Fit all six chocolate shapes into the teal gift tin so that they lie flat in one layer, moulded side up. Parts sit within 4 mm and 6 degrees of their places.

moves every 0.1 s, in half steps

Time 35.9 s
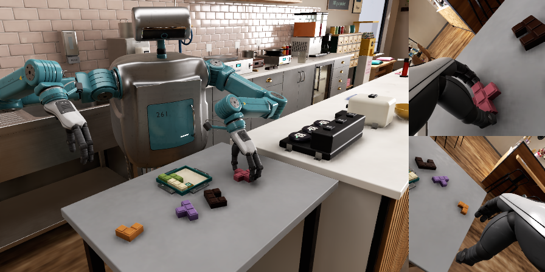C521 R417574423500600500571500430078t515500624i521593625m504593626e341548474 L529611464500600500442500582069t515497624i521413625m504413625e565575537

Lt500495500i500503500
Lt500489500i500504500m500501500
Lt500488500i500506500m500502500
Li500507500m500503500
Lt501489500i500508500m500505500
hold
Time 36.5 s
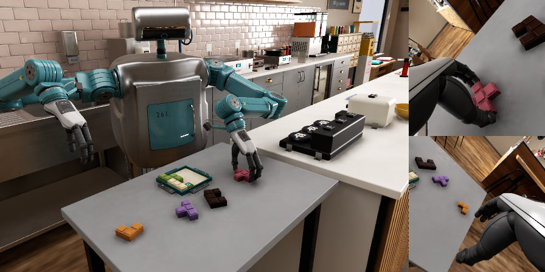C521 R417574423500600500571500430078t515500624i521593625m504593626e341548474 L529611464500600500442500582066t515494624i521413625m504412625e565575537

hold
L500492500
L500484500
L496470499
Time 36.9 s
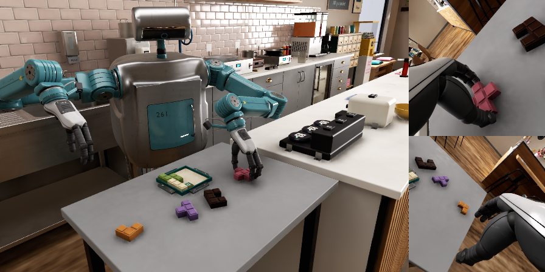C521 R417574423500600500571500430078t515500624i521593625m504593626e341548474 L529610464500600500442500582066t515494624i521413625m504413626e565574537

L490458499500498500500e497476482
L470454494501496498500
L444460490501494498500
L417474483500490500500e446480434
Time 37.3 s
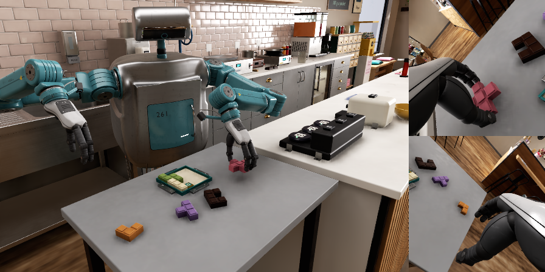C521 R417574423500600500571500430078t515500624i521593625m504593626e341548474 L523601463500600500440500580066t515494624i521413625m504413626e561570530

L397488480500488500500e435462423
L387496479500488500500e425446420
L387500479500486500500e417440426
L395506480500488500500e415442438
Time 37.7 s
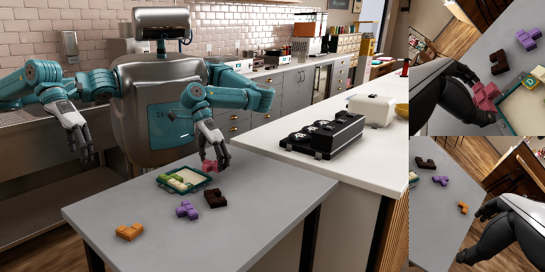C521 R417574423500600500571500430078t515500624i521593625m504593626e341548474 L500600459500600500433500574066t515494624i521413625m504413626e546561514

L405510483500490500500e416444449
L430514487499492502500e437460466
L460514493499494502500e461484483
L484512497
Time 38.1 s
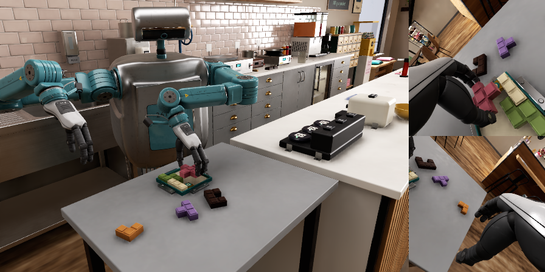C521 R417574423500600500571500430078t515500624i521593625m504593626e341548474 L485603456500600500428500570066t515494624i521413625m504413626e532553506

hold
L500502500
hold
hold
L502504501
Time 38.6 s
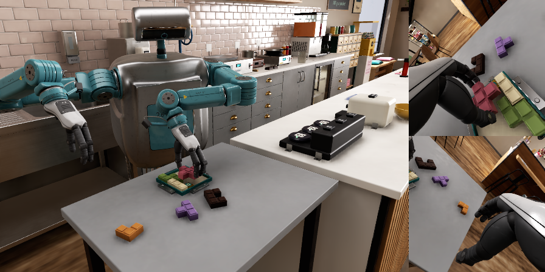C521 R417574423500600500571500430078t515500624i521593625m504593626e341548474 L484604456500600500428500570066t515494624i521413625m504413626e532553506

L502510501
L502512501
L500512500
L500510500
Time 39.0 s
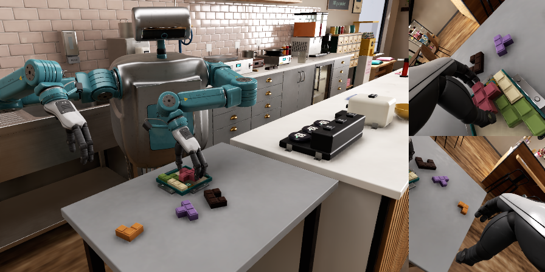C521 R417574423500600500571500430078t515500624i521593625m504593626e341548474 L485606456500600500428500570066t515494624i521413625m504413626e532554506

L498506499
L498504499
L497506501
L499510502
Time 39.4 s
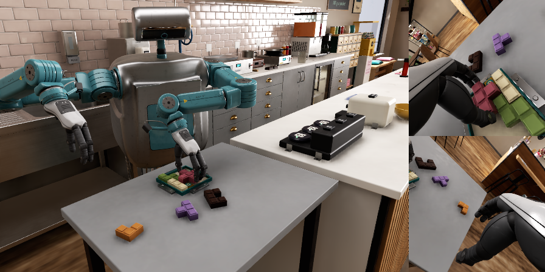C521 R417574423500600500571500430078t515500624i521593625m504593626e341548474 L484607456500600500428500570066t515494624i521413625m504413626e532555506

L499512502
L500510500
L499508497
hold
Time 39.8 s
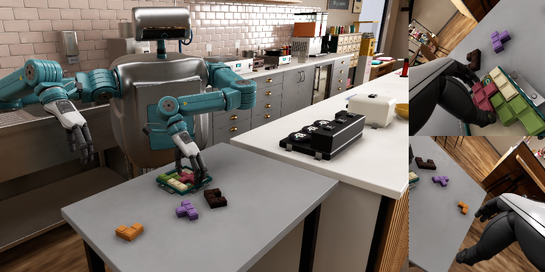C521 R417574423500600500571500430078t515500624i521593625m504593626e341548474 L484610456500600500428500570066t515494624i521413625m504413626e531557506

L501502498
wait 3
L498500499t500494500i500504500m500502500
Lt499500500i500501500m500501500
Lt500501500i500499500m500499500
Lt500501500i500498500m500498500
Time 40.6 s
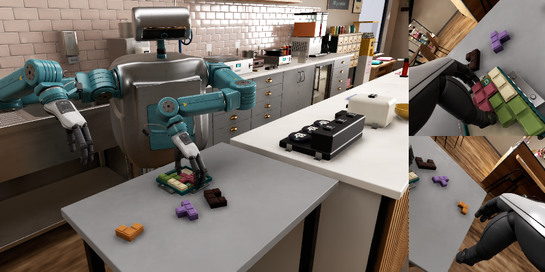C521 R417574423500600500571500430078t515500624i521593625m504593626e341548474 L484610456500600500428500570068t515496624i521413625m504413626e531557506

Lt500501500i500497500m500497500
Lt500502500i500497500m500497500
Lt500504500i500496500m500496500
Lt500503500i500496500
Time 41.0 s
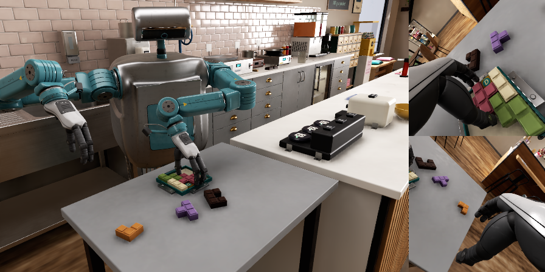C521 R417574423500600500571500430078t515500624i521593625m504593626e341548474 L484610456500600500428500570074t515498624i521409625m504409626e531557506

hold
Li500499500
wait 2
L500494500
L500486500
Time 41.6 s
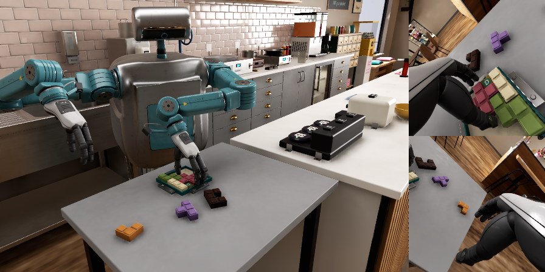C521 R417574423500600500571500430078t515500624i521593625m504593626e341548474 L484609456500600500428500570078t515500624i521406625m504407626e531557506

L502472501
L503462499t500503500i500497500m500497500
L507458492500504500500t500504500i500496500m500495500
L514462484500512500500
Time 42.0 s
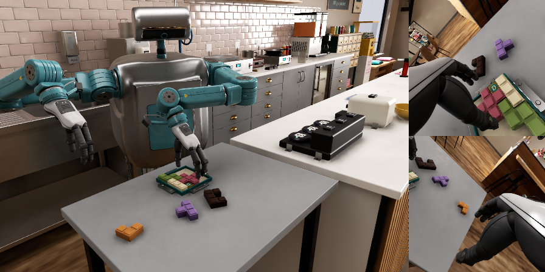C521 R417574423500600500571500430078t515500624i521593625m504593626e341548474 L485601454500600500430500571085t515503624i521403625m504404626e532553506

L529476465500522500500e527474509
L543490447500530500500
L554498434500538500500
L558500429500542500500
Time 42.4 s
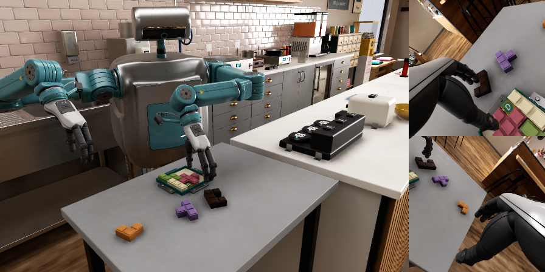C521 R417574423500600500571500430078t515500624i521593625m504593626e340548474 L494599443500600501448500586087t515504624i521403625m504402626e539550509

L554506432498540499500
L550512439498536499500
L536516455500526500500e514506509
L522518473499516502500e507506504
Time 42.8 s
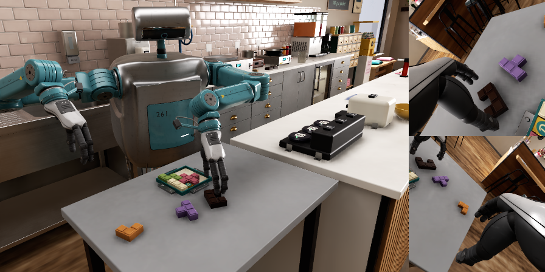C521 R417574423500600500571500430078t515500624i521593625m504593626e340548474 L503602432500600501469499595087t515504624i521403625m504402626e543551511

L508514488
L503510497
hold
hold
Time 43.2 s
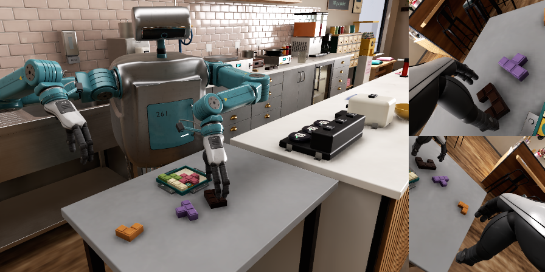C521 R417574423500600500571500430078t515500624i521593625m504593626e340548474 L504604431500600500471500596087t515504624i521403625m504402626e544552511

hold
L498508499
L498518499t500498500i500502500m500502500
L497528501t500496501i500503501m500501500
L499530502t500498500i500502500
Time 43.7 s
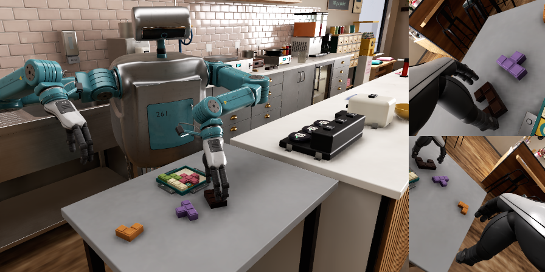C521 R417574423500600500571500430078t515500624i521593625m504593626e340548474 L504607431500600500470500596084t515502625i521404626m504403626e543554511

L500528500
L500522500t500496500i500503500m500501500
L500514500t500501500i500499500m500499500
Lt500496500i500502500m500502499
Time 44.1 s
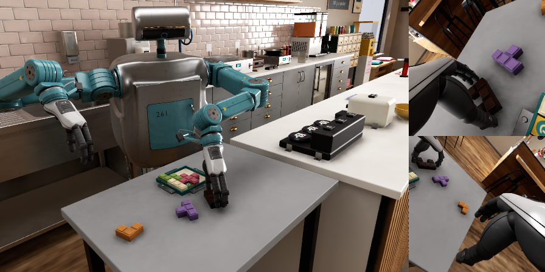C521 R417574423500600500571500430078t515500624i521593625m504593626e340548474 L503611431500600500470500596080t515500625i521406626m504403626e543557512

Lt500501500i500500499m500502500
Lt500498500i500501500m500501500
Lt500494500i500504500m500502500
Lt500497500i500506500m500505500
Lt500497500i500505500
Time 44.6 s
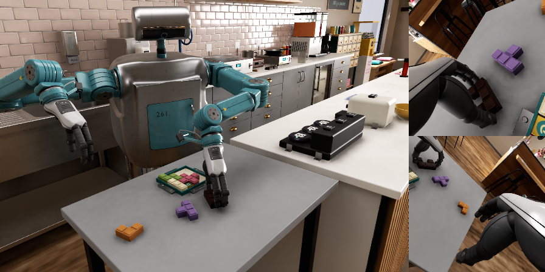C521 R417574423500600500571500430078t515500624i521593625m504593626e340548474 L504611431500600500470500596072t515495625i521410625m504407625e543557512

Lt500497500i500505500m500505500
Lt500502500i499500500m500505500
Lm500505500
Li500499500m500505500
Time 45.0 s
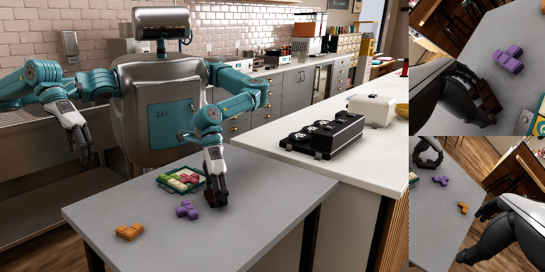C521 R417574423500600500571500430078t515500624i521593625m504593626e340548474 L504611431500600500470500596070t515497625i521412625m504412625e543557512

Lt500498500i500502500m500500499
Lt500492500i500505500m500500499
Lt500488500i500508500m500501500
Lm500503500
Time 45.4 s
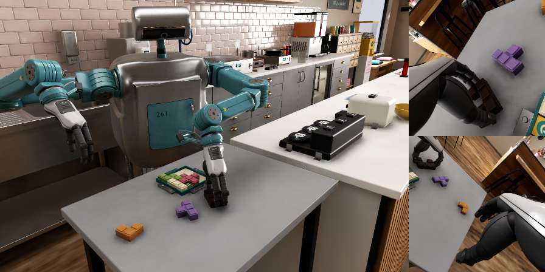C521 R417574423500600500571500430078t515500624i521593625m504593626e340548474 L504611431500600500470500596067t515495625i521413625m504412625e543557512

Lt500490500i500508500m500505500
hold
Lt501490500
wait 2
L500492500
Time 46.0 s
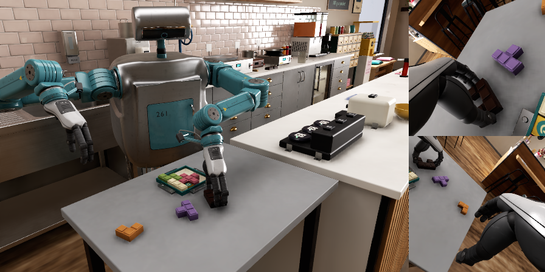C521 R417574423500600500571500430078t515500624i521593625m504593626e340548474 L504611431500600500470500596066t515495625i521414625m504413625e543557512

L500484500
L500470500500502500500
L499460502500506500500
L497454508500516500500e517470506
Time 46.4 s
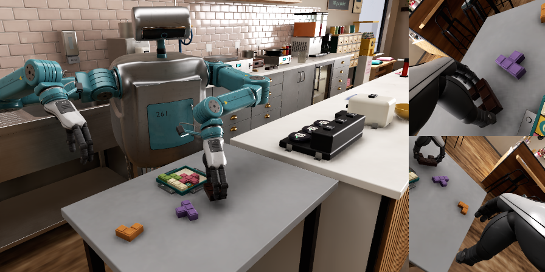C521 R417574423500600500571500430078t515500624i521593625m504593626e340548474 L503605431500600500474500596066t515495625i521414625m504413625e544554512

L496458513500530500500
L494474519500544500500
L490488522500554500500
L489496526500560500500
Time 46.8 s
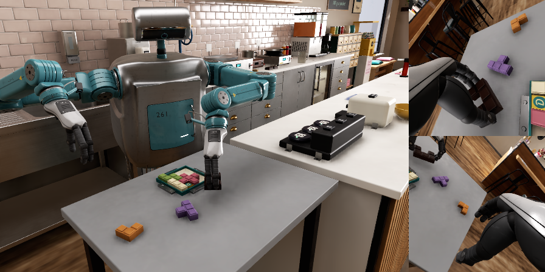C521 R417574423500600500571500430078t515500624i521593625m504593626e341548474 L502600435500600500507500600066t515495625i521414625m504413625e550551515

L489498526500562500500
L491500527500562500500
L491502527500562500500e516506514
L491500527500562500500
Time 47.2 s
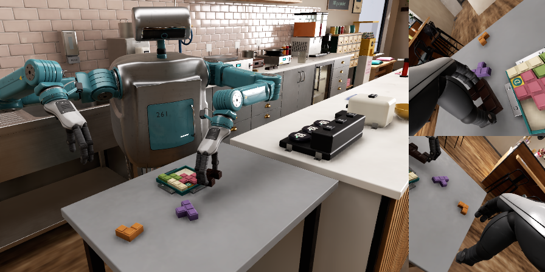C521 R417574423500600500571500430078t515500624i521593625m504593626e341548474 L500600441500600500550500587066t515495625i521414625m504413625e555553519

L491500527500562500500
L491502527502562501500
L490500524500562500500
L489500526501562498500
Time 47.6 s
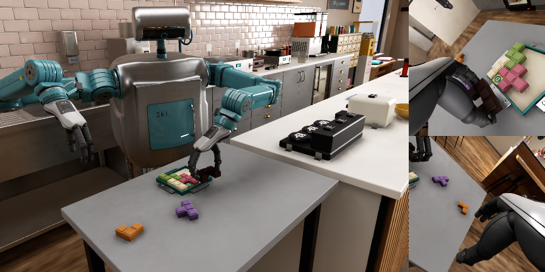C521 R417574423500600500571500430078t515500624i521593625m504593626e340548474 L498600447500600500582500557066t515495625i521414625m504413625e555556520

L489500526501562498500
L489500526500564500500
L489500526500564500500
L491500527500562500500
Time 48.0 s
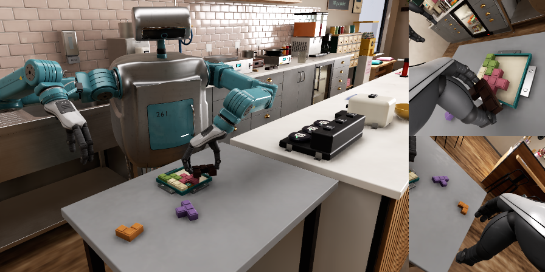C521 R417574423500600500571500430078t515500624i521593625m504593626e340548474 L496600452500600500599500514066t515495625i521414625m504413625e551559517

L491500527500562500500e468494477
L489500526500562500500e464490475
L490500524501562498500e460490476
L489500526501562498500e460492476
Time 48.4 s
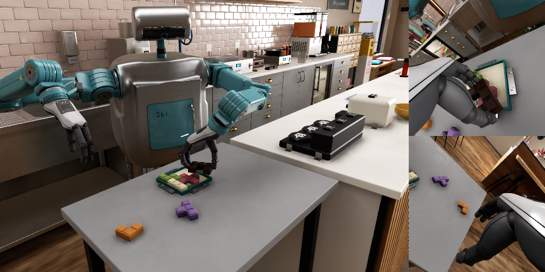C521 R417574423500600500571500430078t515500624i521593625m504593626e340548474 L493600458500600500595500470066t515495625i521414625m504413625e543558512

L489500526500560500500e461490478
L490506524500558500500e464484482
L493510521500552500500e468478483
L495514515501538498500e475484487
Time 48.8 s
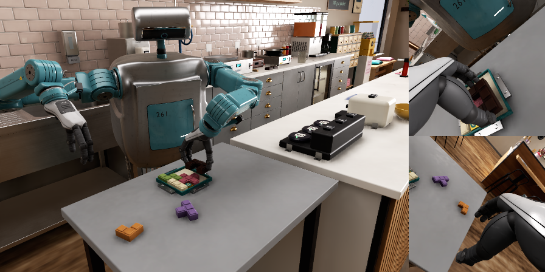C521 R417574423500600500571500430078t515500624i521593625m504593626e341548474 L492601462500600500576500435066t515495625i521414625m504413625e536555508

L497516509501522498500e485492493
L498512506500510500500t499489500
L499508502
hold
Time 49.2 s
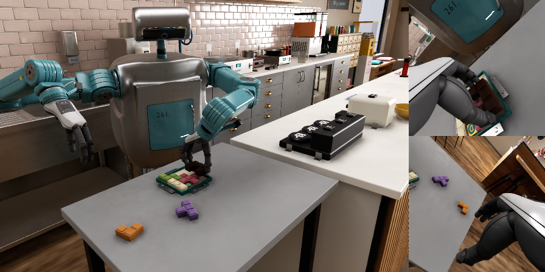C521 R417574423500600500571500430078t515500624i521593625m504593626e341548474 L491604463500600500571500430066t515495625i521414625m504413625e534554507

hold
hold
L500502500
L498506499500498500500
L498510499
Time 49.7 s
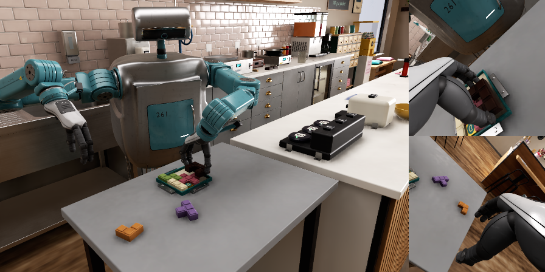C521 R417574423500600500571500430078t515500624i521593625m504593626e341548474 L491605463500600500572500431066t514495625i521414625m504413625e534554507

L500512500
L500510500
L500508500t501489500
L498506499
